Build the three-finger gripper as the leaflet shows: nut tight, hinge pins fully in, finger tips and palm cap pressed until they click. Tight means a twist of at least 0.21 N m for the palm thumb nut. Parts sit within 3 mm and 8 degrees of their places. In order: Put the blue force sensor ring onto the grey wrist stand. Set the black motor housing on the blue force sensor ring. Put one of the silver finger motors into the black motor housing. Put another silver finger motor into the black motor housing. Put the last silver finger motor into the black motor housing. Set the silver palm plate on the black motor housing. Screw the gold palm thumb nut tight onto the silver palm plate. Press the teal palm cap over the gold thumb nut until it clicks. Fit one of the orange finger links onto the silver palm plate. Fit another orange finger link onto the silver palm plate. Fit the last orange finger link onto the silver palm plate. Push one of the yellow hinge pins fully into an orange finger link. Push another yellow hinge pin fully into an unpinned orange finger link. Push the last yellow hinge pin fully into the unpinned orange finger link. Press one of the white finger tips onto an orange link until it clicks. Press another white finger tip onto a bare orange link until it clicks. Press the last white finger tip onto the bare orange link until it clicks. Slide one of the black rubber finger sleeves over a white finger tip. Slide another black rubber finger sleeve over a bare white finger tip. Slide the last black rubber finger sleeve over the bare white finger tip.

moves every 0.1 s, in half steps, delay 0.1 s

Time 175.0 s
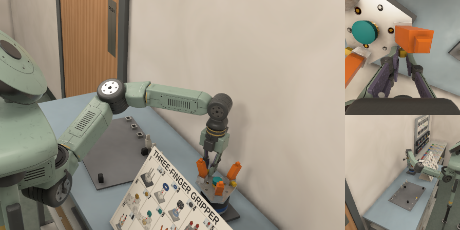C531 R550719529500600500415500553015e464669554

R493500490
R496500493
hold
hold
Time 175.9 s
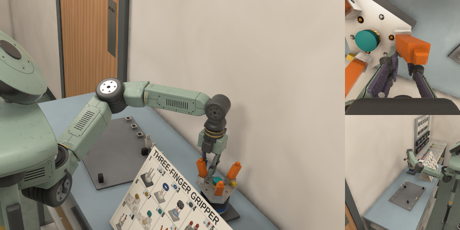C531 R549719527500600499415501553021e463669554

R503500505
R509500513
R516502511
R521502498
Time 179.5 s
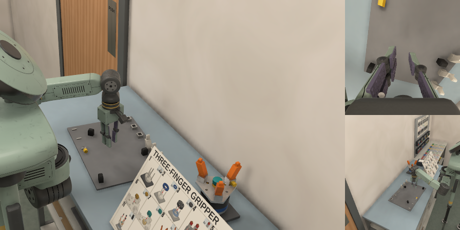C531 R454727573501600500577499563025e366684546

R408528524499536502500e440518446
R439534516499522502500e461528468
R462542510
R484536506
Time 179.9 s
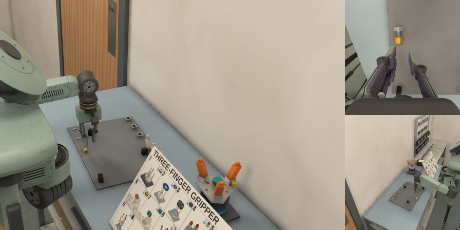C531 R437734578500600500590500545025e357689537

R493524502
R500512500
hold
hold
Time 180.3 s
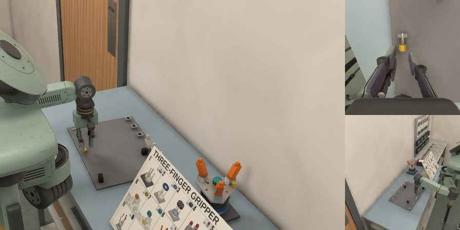C531 R435738578500600500589500545025e356690537

hold
R500506500
R500516500
R500526500
R500532500
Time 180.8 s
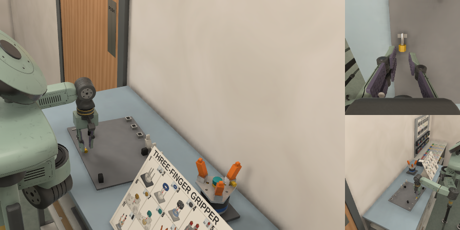C531 R435741578500600500589500545025e356692537

R500528500
R500518500
hold
hold
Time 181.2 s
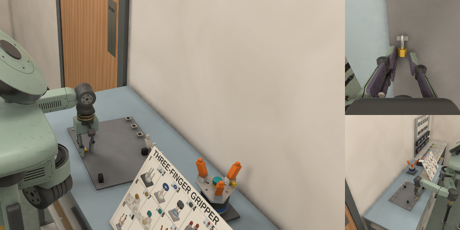C531 R435746578500600500589500545025e355694537

R500500500501500498482
hold
R500502500500500500500
hold
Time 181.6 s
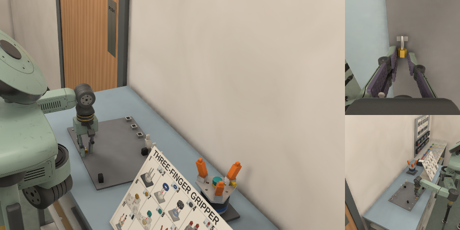C531 R435746578501600500589499545016e355694537

hold
hold
hold
hold
R500488500
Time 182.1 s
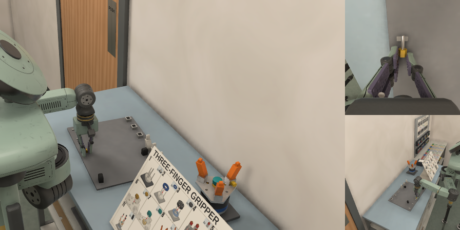C531 R435746578500600500589500545015e355694537

R501472498
R505448495
R513428489500504500500
R536412475500514500500
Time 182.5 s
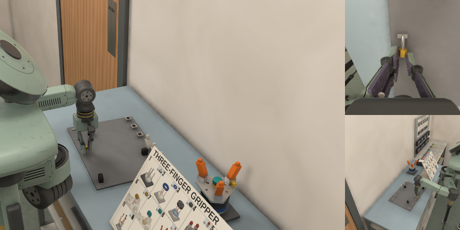C531 R436738577500600500589500545015e356689537

R557406458500526500500
R577418440499538502500
R592434432498546499500
R600450426498554499500e575464550
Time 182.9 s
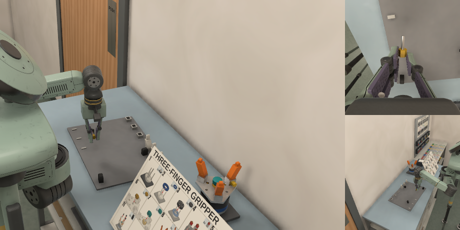C531 R449720568500600501597500525015e367679545

R603462423498560499500e585468553
R600472424498562499500e591476552
R602474425498564499500e601480553
R600476424498564499500e607480547
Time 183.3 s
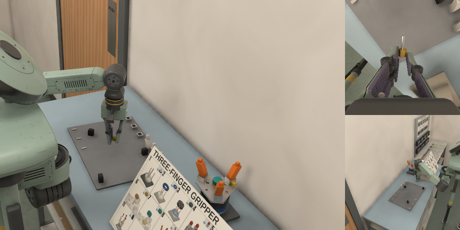C531 R470712552500600500598500482015e386673555

R598476425501564498500
R597478427499566498500
R597478427499566498500
R597478429500562500500
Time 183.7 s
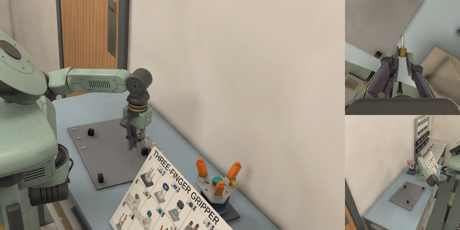C531 R490707537499600500580500440015e411670562

R600476426501564498500e631482501
R602474425499564498500e629484490
R603476423499564498500e632488481
R605478421501562498500
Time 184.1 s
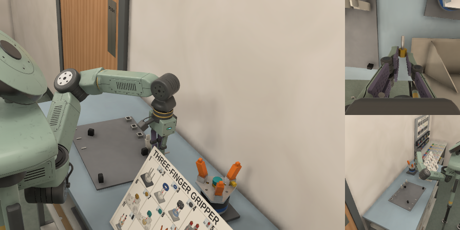C531 R511702521499600499544500410015e439667561

R603486423501558498500
R600504426499550498500
R589526433499542498500
R568552450501526498500
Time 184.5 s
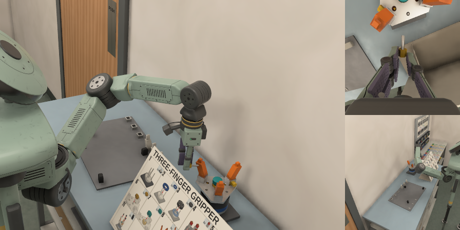C531 R532700505499600499506499400015e464668553

R543572471501512498500
R520574487e515530506
R507566498e499524512
R499544504
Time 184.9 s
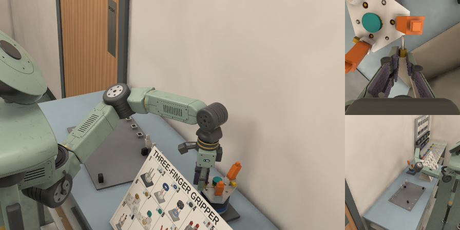C531 R540714499499600500496500400015e470673552

R499530504
hold
R500504500
hold
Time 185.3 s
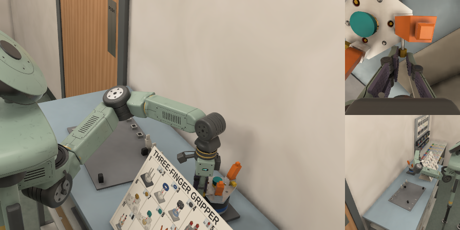C531 R540719499500600499497499400015e470675553

hold
R504500501
R508500500
R510500501
R510500501
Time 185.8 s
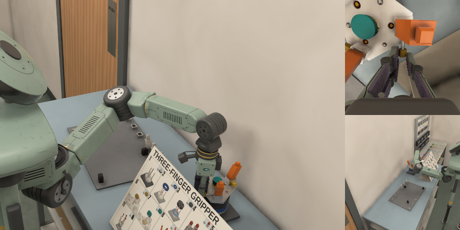C531 R542719499500600499497499400015e471675553

R510500501
R513500499
R515500500
R515500500
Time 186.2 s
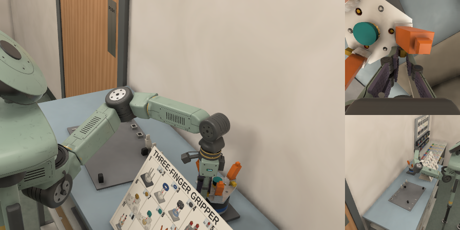C531 R544719499500600499497499400015e472675551

R513500499
R510500501
R506500500
R504500501501500498500
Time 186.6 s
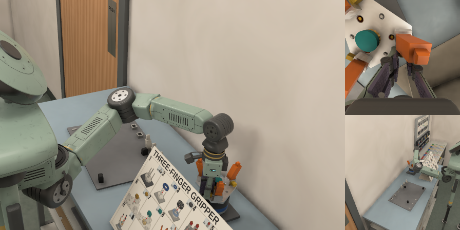C531 R546719499500600499497499400015e474676550

hold
hold
R500500500500500500510
R500500500500500500506
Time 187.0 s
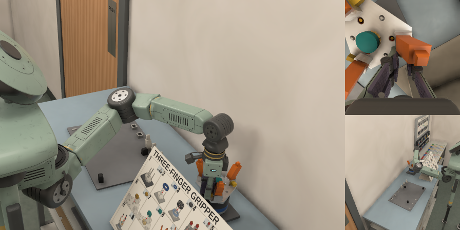C531 R546719499500600499497500400015e474676551

hold
hold
R498500499
R489500501
R482500503
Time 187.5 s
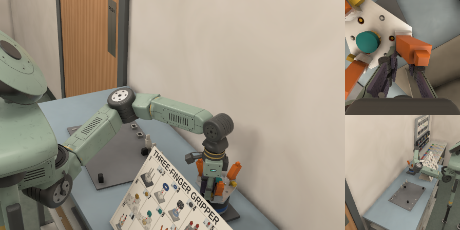C531 R546719499500600500497500400021e473676551

R486500515
R494500521
R505502518
R514502508
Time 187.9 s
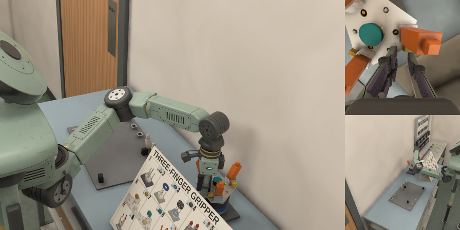C531 R544719502501600499497499400021e471676553

R516500500
R515500500
R508500500
R506500500
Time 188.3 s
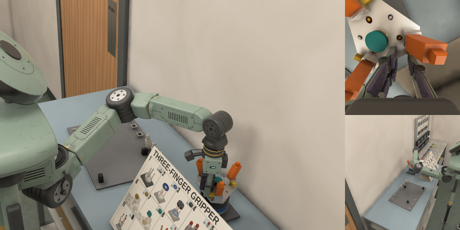C531 R546719503500600499496499400021e473676552

hold
hold
R498500499
R492498500
R492488500
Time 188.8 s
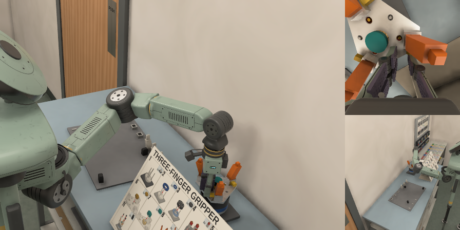C531 R546719503500600500496500400021e472676552

R494470500
R494444500
R486424504500496500511
R465420513500480500500
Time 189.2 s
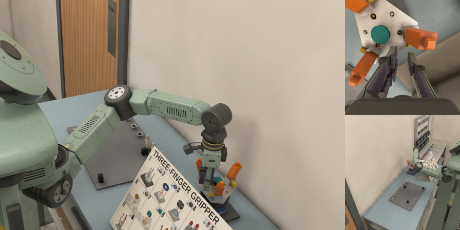C531 R544709503501600499497499400021e471671551

R445432526499460502500
R439458541499446502500
R440482552499438502500e421472524
R446500560499434502500
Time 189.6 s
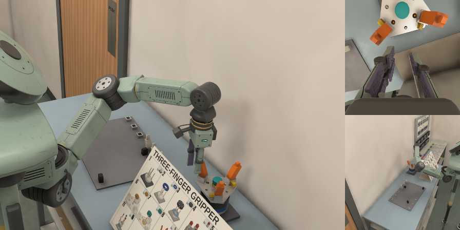C531 R532699510501600499532499405032e457664554

R453508564499432502500
R464514563499436502500
R467518566499434502500e450516523
R470520564500434500500e454522523
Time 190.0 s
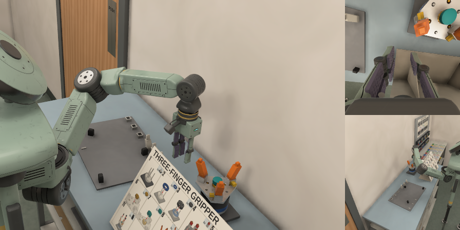C531 R524701524500600499572499431032e443664559

R471522567502432501500
R473522567501434502500
R475522568499434502500
R476524570500434500500e457514511
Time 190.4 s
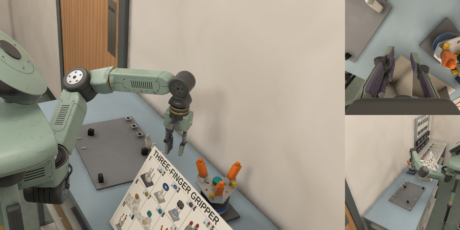C531 R518706538500600499597500474032e433665561

R476524570502436501500e465526515
R478526573502436501500
R479528577500436500500
R477540581500440500500
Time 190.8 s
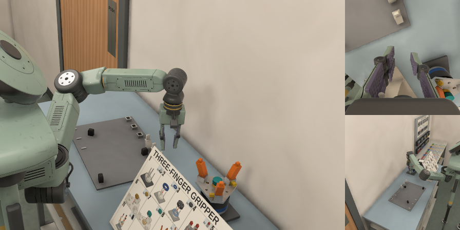C531 R513711553500600500598500521032e425669563

R481550576500450500500
R486558556502470501500
R492558537502488501500
R496544515
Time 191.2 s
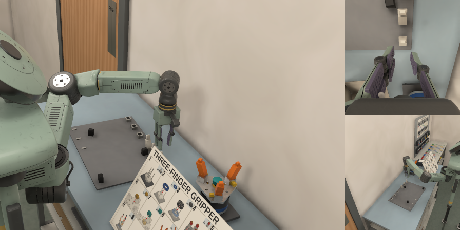C531 R510723566500600500590500544032e421673565

R498528506
R500512500
hold
hold
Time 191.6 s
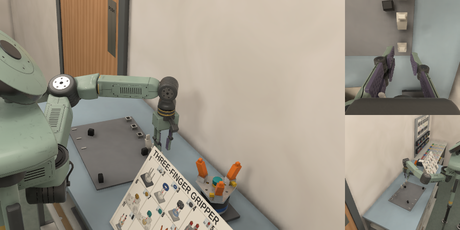C531 R510726566500600500590500544032e420675566

R499510498501498498500
R499524498
R500538500
R500548500
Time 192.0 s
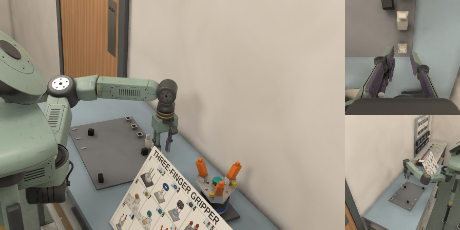C531 R510731566500600500590500545032e419677566

R500552500
R500550500
R500538500
R500524500
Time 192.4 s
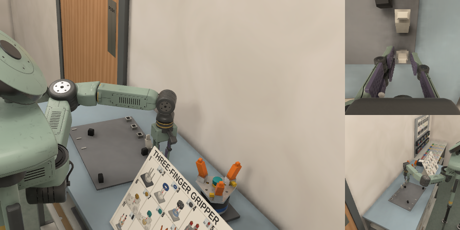C531 R510741566500600500590500544032e419682568

R500510500
hold
R500500500
R500500500500500500478
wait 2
R500502500
hold
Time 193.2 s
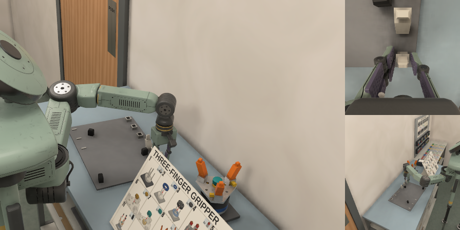C531 R510742566500600500590500544032e419682568

R500500500
hold
hold
hold
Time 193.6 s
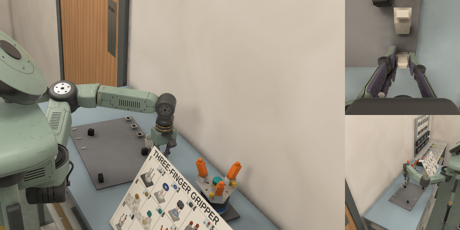C531 R510743566500600500590500544022e419682568

hold
hold
hold
R500488500
R501470498
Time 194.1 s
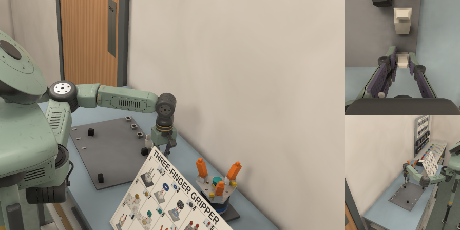C531 R510742566500600500590500544022e419682568

R501444488
R505420476499502502500
R511404451499506502500
R518396428500512500500
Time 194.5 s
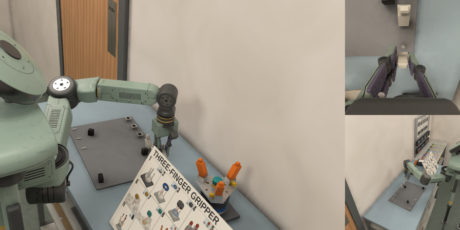C531 R511726561500600500590500543022e421675566

R525402409500516500500
R535412398500518500500e558468485
R542426393499520502500e576484488
R551432390498524501500
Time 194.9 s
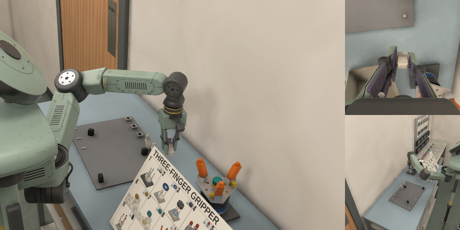C531 R518708541500600501595499531022e432667562

R559434392498524499500
R565436394498524499500
R572438400500524500500
R578440406500524500500e611484446
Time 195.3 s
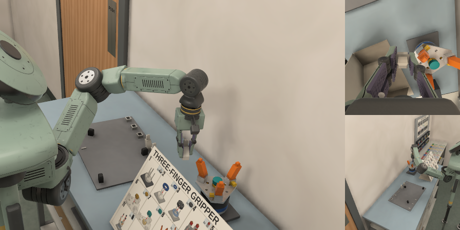C531 R531694518500600500599500514021e452660554

R585444410501524498500e616498441
R586456416499522498500
R579482431501516498500
R569508445501512498500
